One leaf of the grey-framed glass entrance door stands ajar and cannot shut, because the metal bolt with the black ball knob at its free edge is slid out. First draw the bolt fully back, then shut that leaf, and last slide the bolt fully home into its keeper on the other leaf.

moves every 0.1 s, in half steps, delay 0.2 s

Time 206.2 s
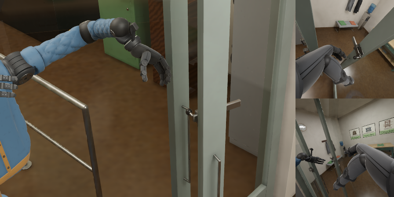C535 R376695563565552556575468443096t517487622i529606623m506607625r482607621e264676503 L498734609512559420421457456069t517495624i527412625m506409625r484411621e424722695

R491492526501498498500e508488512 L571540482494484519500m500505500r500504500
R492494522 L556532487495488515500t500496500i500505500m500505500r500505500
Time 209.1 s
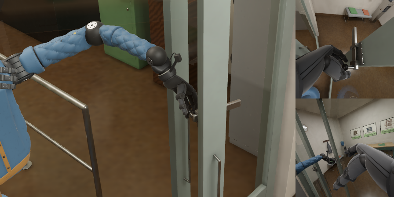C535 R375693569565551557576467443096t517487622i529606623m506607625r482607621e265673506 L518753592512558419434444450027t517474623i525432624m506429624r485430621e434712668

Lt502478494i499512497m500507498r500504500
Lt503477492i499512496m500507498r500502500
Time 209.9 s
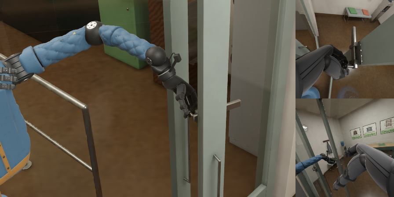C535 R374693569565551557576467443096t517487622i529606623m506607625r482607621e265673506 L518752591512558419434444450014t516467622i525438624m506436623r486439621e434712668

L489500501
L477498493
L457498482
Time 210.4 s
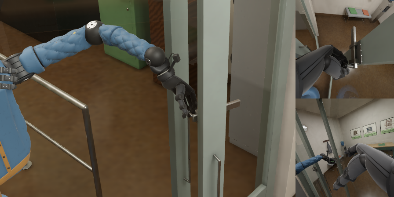C535 R375693569564551557576467443096t517487622i529606623m506607625r482607621e265673506 L515753590512558419434444450010t517463622i525438624m506436624r486440621e433711670

L430488472t500491496i498519493m500504499r500503500
L437486472t500495498i498519493r500503500
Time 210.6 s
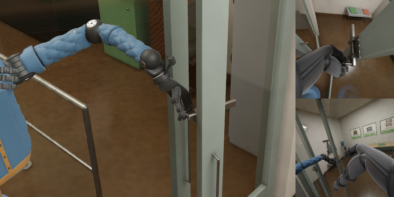C535 R375694569564551557576468443096t517487622i529606623m506607625r482607621e265673506 L510754588512558420434444449000t519454618i525438624m506442622r486441621e432710672

L447486473t501494498i498519493m500502500r500503500
L460484479
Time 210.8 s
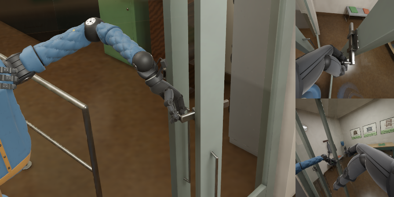C535 R375693569565551557576467443096t517487622i529606623m506607625r482607621e265673506 L502754585512558420435444449000t518453618i525440624m506445621r487443621e432709673

L469484487500500497500t501492497m500502500r500502500
L477484496t501491497i498519493m500502500
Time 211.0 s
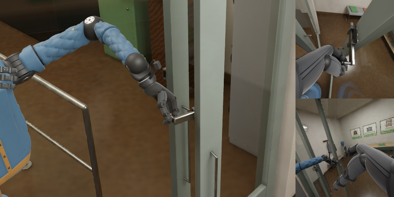C535 R375693569565551557576467443096t517487622i529606623m506607625r482607621e265673506 L498754583512558420435444449000t518454619i525442624m506445621r487444621e431708673

L481484507500498497500
L475484523498496499500
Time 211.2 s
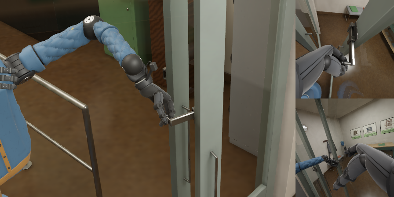C535 R375693569565551557576467443096t517487622i529606623m506607625r482607621e265673506 L496754582512559420435444449000t518454619i525442624m506446622r487445621e431708674

L466484542500492497500
L455484559501488498500t501490495i498519491
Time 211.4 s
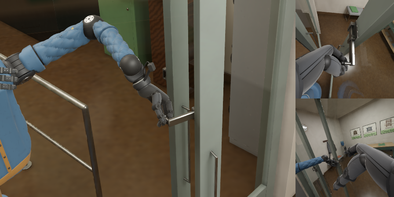C535 R375693569565551557576468443096t517487622i529606623m506607625r482607621e265673506 L495754583513559420435444448000t518455620i525442624m506446622r487446621e430709676

L446484570503486500500e482532558
L441484573503486500500e481544560
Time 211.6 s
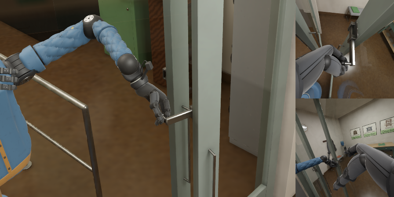C535 R375694568565551557576468443096t517487622i529606623m506607625r482607621e265673506 L492754587516559421437445446000t518455620i524442624m506447622r487446621e428711682

L442482571503486497500i499517492
L443482564503486497500
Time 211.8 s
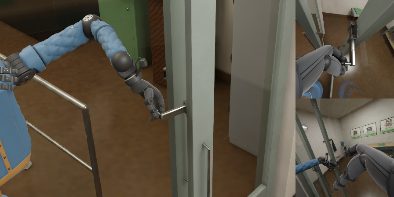C535 R374693569565551557576467443096t517487622i529606623m506607625r482607621e265673506 L485754597520561423441445441000t517455620i524443624m506447622r487446621e426716689

L442484558503486497500
R497498495500500500500 L443484554503488500500t501490496i499518492
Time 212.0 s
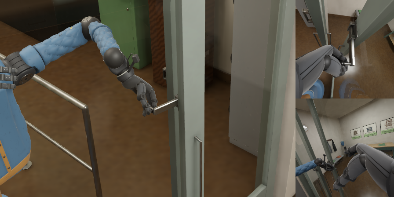C535 R374693570565551557576467443096t517487622i529606623m506607625r482607621e265673506 L479754604524562425445445437000t517455620i524443624m506447622r487446621e424722695

R494498498 L443484551503488500500
L444484547501488498500
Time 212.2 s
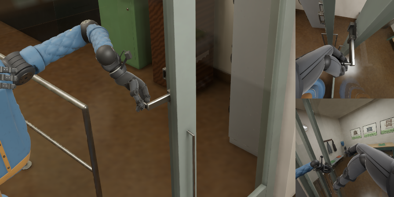C535 R375693569564551557576467443096t517487622i529606623m506607625r482607621e265673506 L473754610527563427448446434000t517455620i524443624m506447622r487446621e421729699

L447484544503490497500
L455484538503492497500m500502499
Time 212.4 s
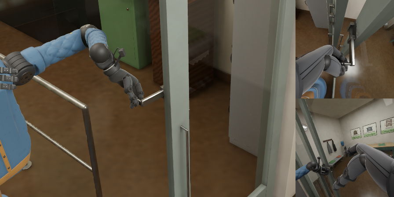C535 R375693569564551557576468444096t517487622i529606623m506607625r482607621e265673506 L469754614530563428451446432000t517455620i524443624m506447622r487446621e420735701

L463484529501492498500t502490496
L472484521501494498500t503485493i499514494m500501499
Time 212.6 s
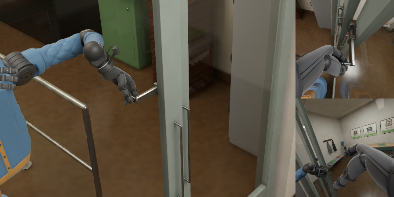C535 R375693569564551557576467444096t517487622i529606623m506607625r482607621e265673506 L463754619533564430453447429000t516455620i524443624m506446622r487446621e418740703

L477484515501496498500
L481486513
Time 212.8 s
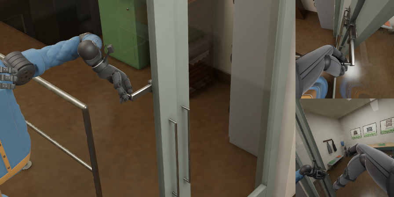C535 R374693569564551557576467444096t517487622i529606623m506607625r482607621e265673506 L461754621534564431455447428000t516454620i524442624m506446622r487446621e417743703

L484486513501498498500i499516494
L481486513
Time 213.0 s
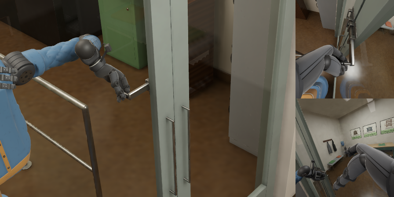C535 R375693569564551557576467443096t517487622i529606623m506607625r482607621e265673506 L459754623535564432456447428000t517453620i525441624m506445622r487446621e417744704

L479486516501498498500
L473486519
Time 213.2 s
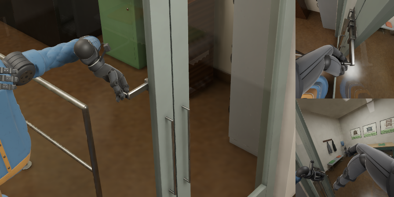C535 R375694568564551557576468443096t517487622i529606623m506607625r482607621e265673506 L459754623536564432457447427000t517453620i525440625m506445622r487446621e417745704

L471486522503496500500
L474486528
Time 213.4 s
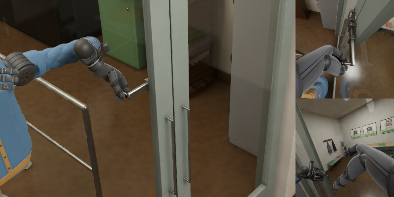C535 R376694568564551557576468443096t517487622i529606623m506607625r482607621e265673506 L459754623536564432457447427000t517454620i525440625m506445622r487446621e416746704

L481488534
L496488544e489516507
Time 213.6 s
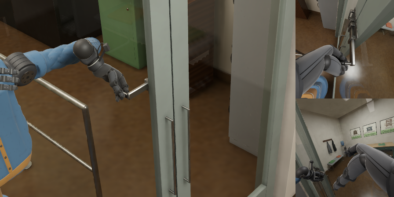C535 R376694568564551557576468443096t517487622i529606623m506607625r482607621e264673506 L458754623536564432457447427000t518456621i525440625m506445622r487446621e416747704

R489496507 L511488554
L521488562
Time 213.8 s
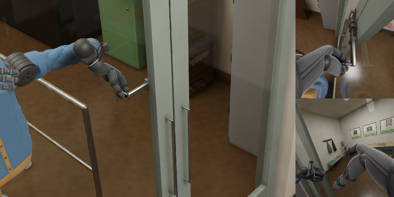C535 R375694568564551557576468443096t517487622i529606623m506607625r482607621e264673507 L459754625536564432457447427000t518458621i525440625m506445623r487446621e415749704

L524488565
L520488559
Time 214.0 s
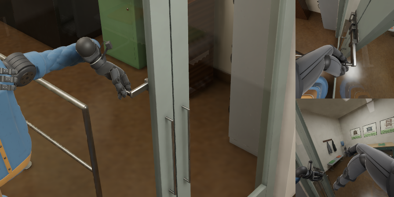C535 R375694568564551557576468443096t517487622i529606623m506607625r482607621e265673507 L463754629536564432457447427000t518458622i525440625m506445623r487446621e413753705

L517488554
L512488550
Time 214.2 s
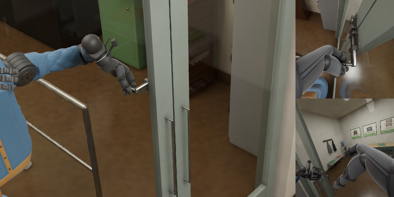C535 R375694568564551557576468443096t517487622i529606623m506607625r482607621e265673507 L467754633536564432457447427000t518458622i525440625m506445623r487446621e412755705

L509488545
R490496505 L502488538
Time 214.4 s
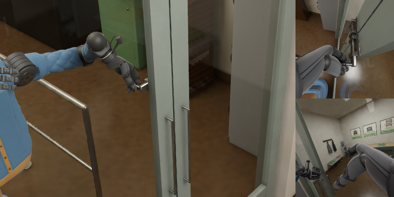C535 R375694568564551557576468443096t517487622i529606623m506607625r482607621e264673506 L472754638536564432457447427000t518458622i525440625m506445623r487446621e411757706

L496488533
Lt502478490
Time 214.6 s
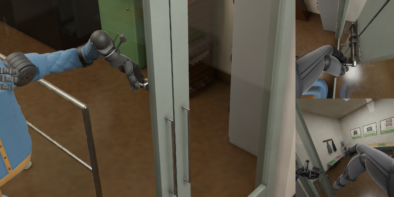C535 R375694568564551557576468443096t517487622i529606623m506607625r482607621e265673506 L473754639536564432457447427001t518460622i525442625m506445623r487446621e411758706

hold
hold
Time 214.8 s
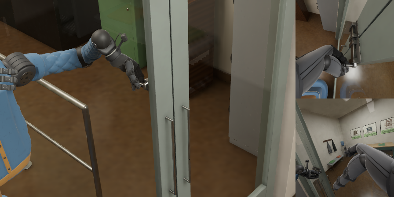C535 R374694568564551557576468443096t517487622i529606623m506607625r482607621e265673507 L473754640536565433457448427002t517462623i524443624m506445623r487446621e410758706

L493488523t501486494i499509497m500502499
L492488519t500497499i500501500m500501500
